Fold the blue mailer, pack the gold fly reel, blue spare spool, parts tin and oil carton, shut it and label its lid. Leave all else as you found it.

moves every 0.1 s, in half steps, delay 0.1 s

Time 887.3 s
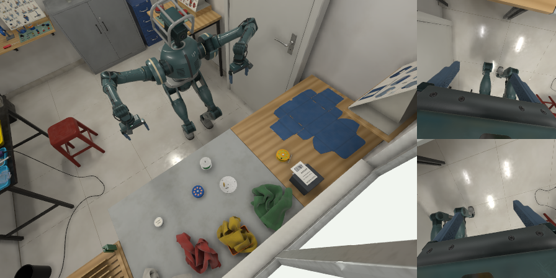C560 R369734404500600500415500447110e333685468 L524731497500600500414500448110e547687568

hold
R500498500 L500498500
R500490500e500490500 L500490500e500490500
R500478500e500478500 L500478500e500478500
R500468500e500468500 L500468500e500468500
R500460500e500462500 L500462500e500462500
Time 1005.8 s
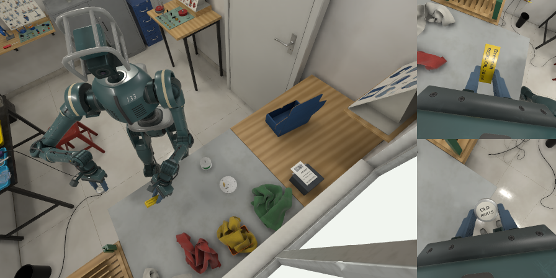C560 R338730320494593464401500516047e270694362 L409734306451577458434500575027e440737389

B487525514
B486528516
B484530517
B482532518
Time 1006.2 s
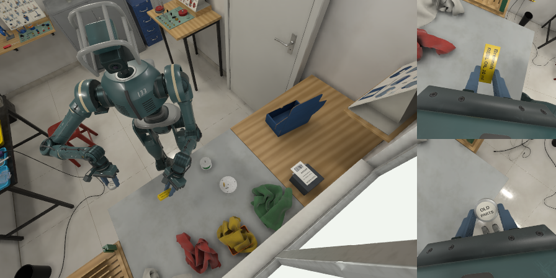C560 R353730326496593463401500511047e283694364 L425734314453577456431500572027e452737399

B481534519
B481536520
B480537520
B480537520
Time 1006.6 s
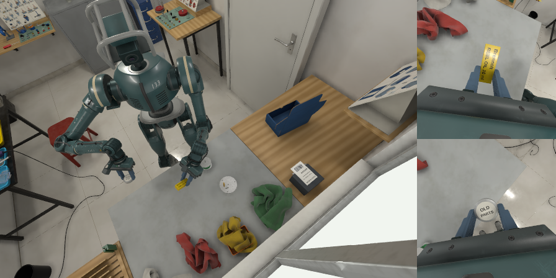C560 R373730334498593463400500506047e301694368 L445734327456577453427500568027e468737413

B480537521
R500500500 B480537521
B480537520
B481535519
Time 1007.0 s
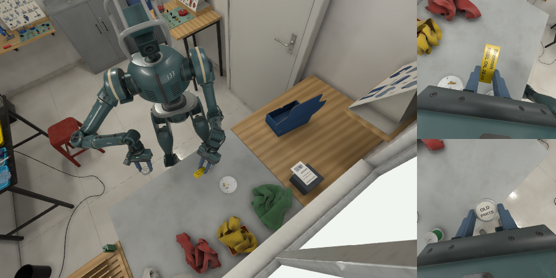C560 R394730344500593463400500499047e321694374 L467734342459577451423499563027e484737429

B482534519
B483533518
B484531517
B485527516
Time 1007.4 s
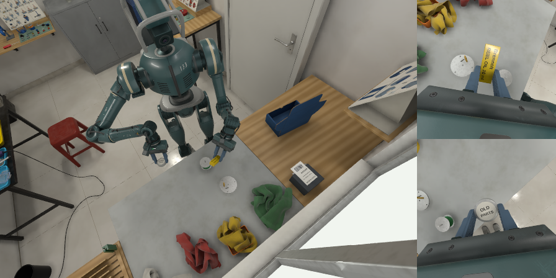C560 R414730355502593463400500493047e339694380 L487734357462577448419499559027e499737445

B487524514
R497500499499500498500 B488522512
R500500500 B490519510
B492515508
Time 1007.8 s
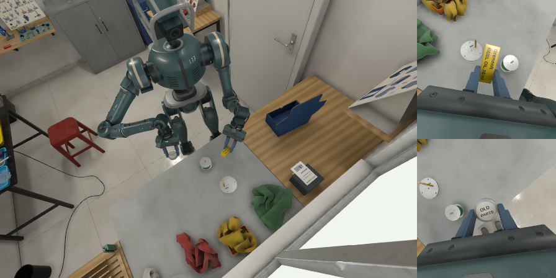C560 R427730363504593463401500489047e351694385 L500734369464577447417499555027e508737457

B494511506
B496508504
hold
B500502501
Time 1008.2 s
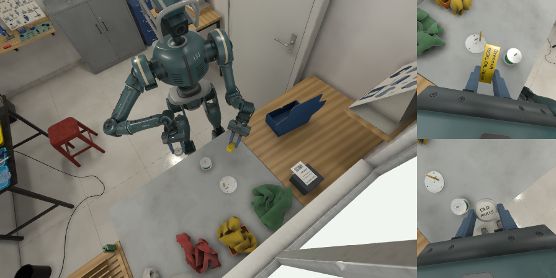C560 R434730368505593463401500487047e357694388 L506734375465577446416499554027e513737463

B500504502
B499507504
B498511506
B497515507
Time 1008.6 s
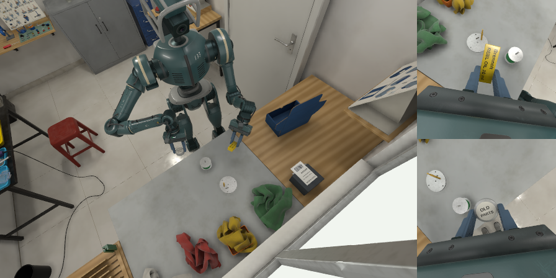C560 R436730368505593463401500486047e359694388 L509734376466577446415500553027e514737464

B496518508
B496521510
B496524512
B496526513
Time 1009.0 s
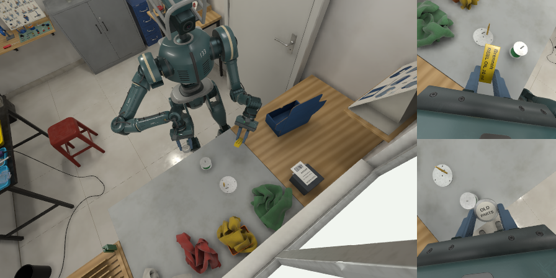C560 R445730373506593463401500484047e368694391 L518734382467577445414500551027e521737470

B495528514
B494531515
B494533516
B494535517
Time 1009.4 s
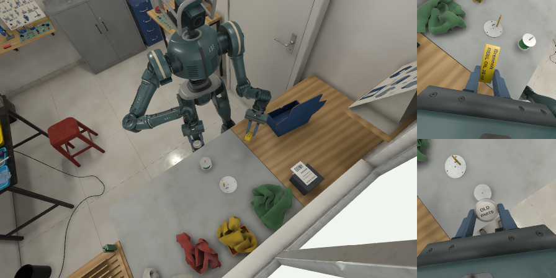C560 R461730379508593463402500480047e383694394 L533734392469577444412500547027e533737480

B494536517
B493537518
B493538518
B493538519
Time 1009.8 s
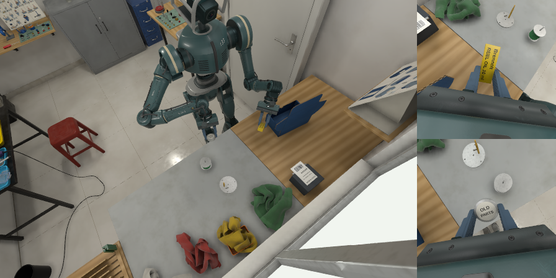C560 R480730389510593464403500474047e401694400 L551734405472577442409499542027e546737494

B493538519
B493538519
B493538518
B493537517
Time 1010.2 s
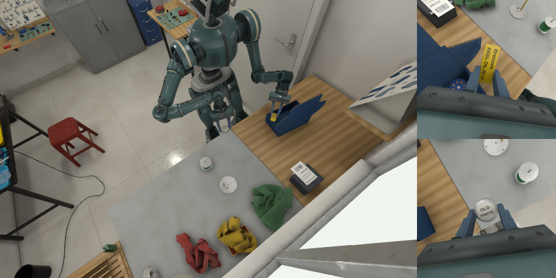C560 R500730401512593464405500469047e421694407 L570734421476577441407499537027e560737509

B494535517
B494533516
B494531515
B495529514
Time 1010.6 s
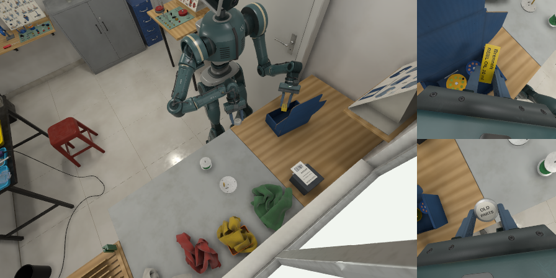C560 R518730413514593465407500464047e438694414 L587734436479577439405499532027e572737524

B495527514
B495525512
B496523511
B497519509
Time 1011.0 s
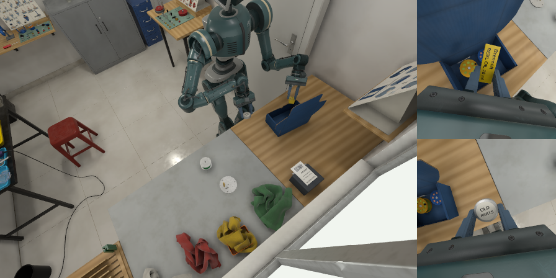C560 R531730422515593466408500460047e452694421 L599734449482577439404499528027e581737536

B498516508
B498512506
B498509504
B499506503
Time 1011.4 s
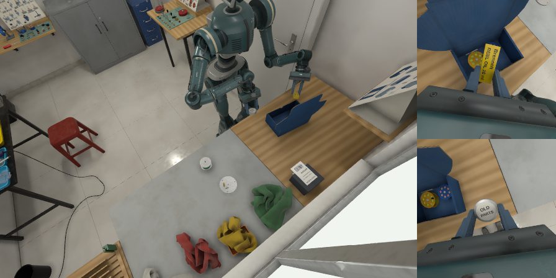C560 R539730428516593466409500458047e460694425 L606734457483577438403499526027e586737543

hold
hold
hold
hold
